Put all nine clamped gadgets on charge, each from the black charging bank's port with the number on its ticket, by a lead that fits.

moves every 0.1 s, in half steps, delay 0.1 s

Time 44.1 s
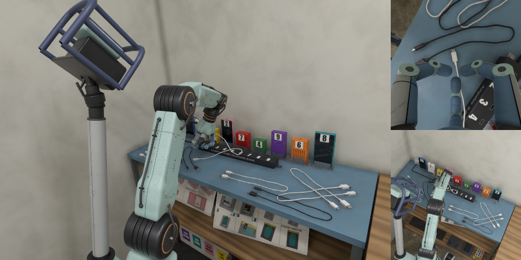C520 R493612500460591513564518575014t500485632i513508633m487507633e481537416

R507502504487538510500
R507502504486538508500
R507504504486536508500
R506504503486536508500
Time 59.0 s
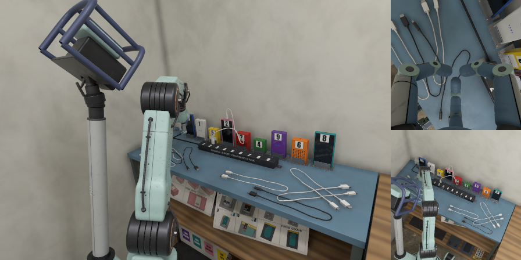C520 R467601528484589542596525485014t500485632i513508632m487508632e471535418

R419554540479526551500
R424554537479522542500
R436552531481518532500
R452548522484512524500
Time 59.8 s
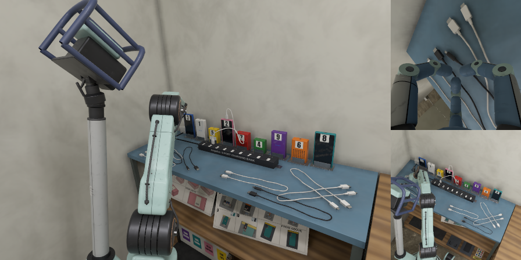C520 R443619539454584529570554454014t500485632i513508632m487508632e470547437

hold
hold
R493510504
R484520507
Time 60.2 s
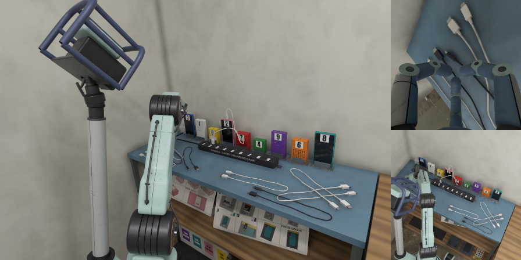C520 R443619539454584529570554454014t500485632i513508632m487508632e470547436

R479526510500498500500
R477528508
R477530508501498501500
R480528508501498501500
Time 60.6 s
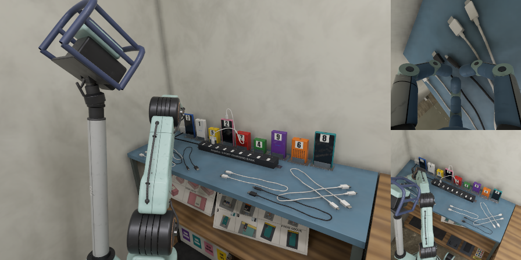C520 R438626541453584529571555456014t500485632i513508632m487508632e468550440

R489524505500498500500
R497518503
R500512500
R500512500
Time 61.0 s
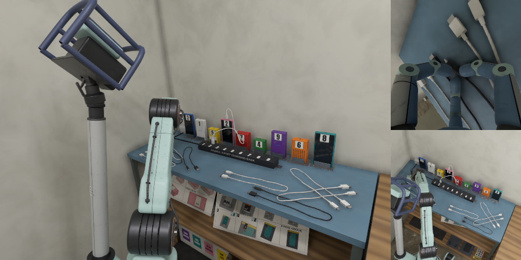C520 R437629542453584528571555456014t500485632i513507632m486506632e468551441

R499512501i500501501m500502501
Ri500502501
Rm500503501
Ri500503501
R499510501t500505500i496500501m504501501
R500510503i496499501m504500501
Rt500505500i495499500
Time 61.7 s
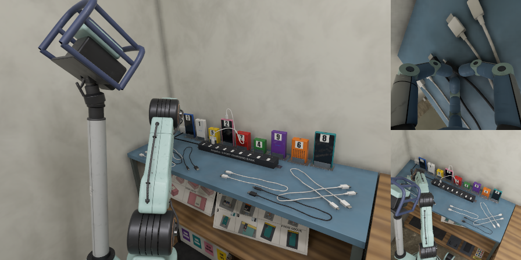C520 R437629542454584528572554456011t500487633i512506633m487505632e468551442

Rt500499500i495499500m505499500
Rt500499500i497500500m506499500
R500512503i500501500
Rm506499500
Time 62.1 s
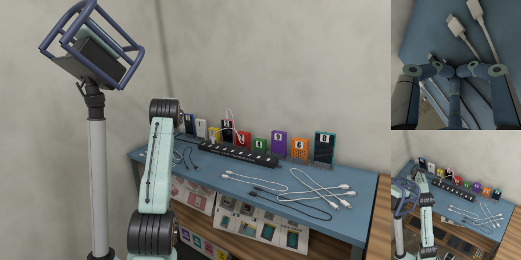C520 R437629542453584528571555456006t500488632i509504633m489503633e468551442

Ri498500499m503501499
Rt500502499i495499498m505500497
Rt500503499i494498497m506499496
hold
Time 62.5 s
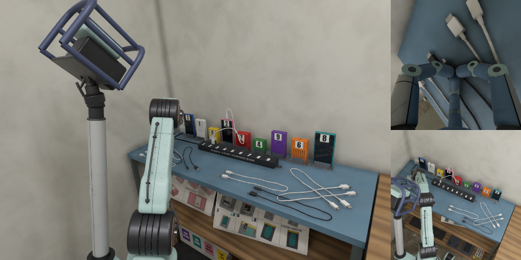C520 R437629542453584528571555456005t500488632i509504633m490502633e468551442

Rt500502499
hold
hold
hold
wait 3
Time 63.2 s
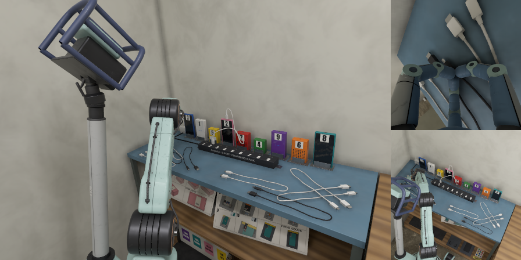C520 R437629542453584528571555456003t500490630i508503633m490502633e468551442

R497508503
R497504503
R497500503
R499494501m507500496
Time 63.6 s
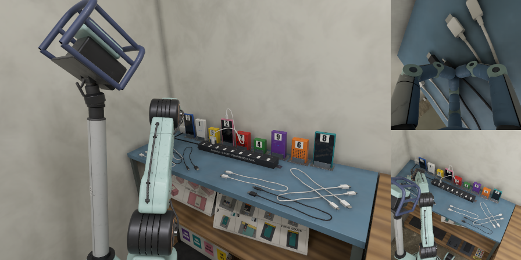C520 R437629542453584528571554456003t500490630i508503633m490502633e468551442

R499486501
R501476501
R500468500
R500466500
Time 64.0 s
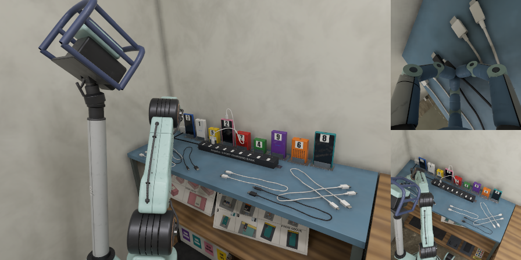C520 R437625542453584528571555456003t500491630i508504633m491503633e468550441

R500470500
R500484500
hold
hold
